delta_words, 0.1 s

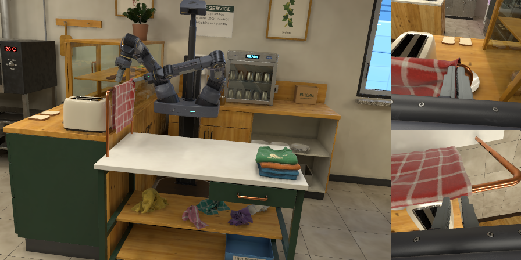R -413 264 1920, -31 95 -3, -17 -8 -98, 17. L -364 301 2207, -94 31 12, 12 0 99, 3. Base. Camera 1452, 2 27 96, 100 -6 0

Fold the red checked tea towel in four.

R left 2 up 1 near 2 tipnear 2 cw 8 tipright 3 open 3 L right 0 open 3 B500500500
